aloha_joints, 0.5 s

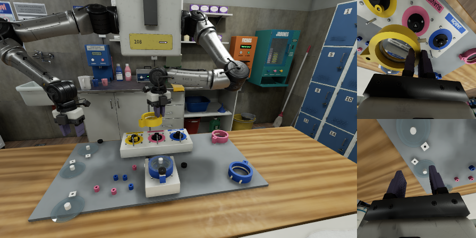R joints 62 71 -110 121 54 -58 78, 316 -353 151, 0 0 -100, 26 97 0, 50. L joints 53 21 -93 121 52 -94 122, 295 13 204, 0 0 -100, -38 93 0, 12. Torso joints 574. Base. Camera 1000 -38 504, -89 18 -42, 19 98 2
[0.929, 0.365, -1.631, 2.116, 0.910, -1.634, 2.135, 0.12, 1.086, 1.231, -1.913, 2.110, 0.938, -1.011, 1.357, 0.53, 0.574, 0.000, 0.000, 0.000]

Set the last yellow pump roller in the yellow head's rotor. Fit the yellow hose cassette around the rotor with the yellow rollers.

[0.834, 0.220, -1.583, 2.059, 0.850, -1.741, 2.553, 0.00, 1.087, 1.232, -1.912, 2.111, 0.939, -1.012, 1.356, 0.53, 0.574, 0.000, 0.000, 0.000]
